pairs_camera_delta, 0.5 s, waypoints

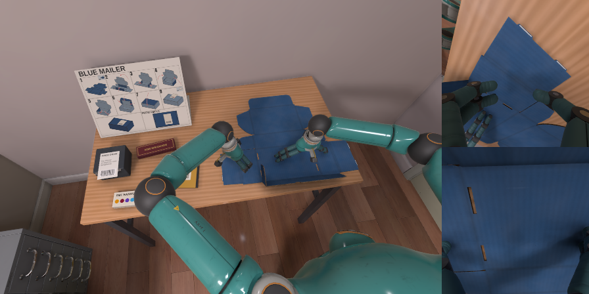R 335 40 993, 3 48 88, -99 12 -4, 126, tips 0 -102 125, 12 103 128, -12 102 128. L 71 60 943, 29 45 84, -65 -55 52, 53, tips 0 35 133, 12 -35 134, -12 -34 134. Base. Camera 880, -5 -52 -85

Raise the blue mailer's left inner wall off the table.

R: position x=+3 y=+9 z=+11 rotation rx=-0.6 ry=-0.2 rz=-0.4 thumb thumb_x=+0 thumb_y=+7 thumb_z=+6 index index_x=+0 index_y=-6 index_z=+5 middle middle_x=+0 middle_y=+1 middle_z=-1 | L: position x=-22 y=+4 z=+4 rotation rx=-6.2 ry=-12.8 rz=-17.2 thumb thumb_x=+0 thumb_y=+0 thumb_z=+0 index index_x=+0 index_y=+0 index_z=+0 middle middle_x=+0 middle_y=+0 middle_z=+0
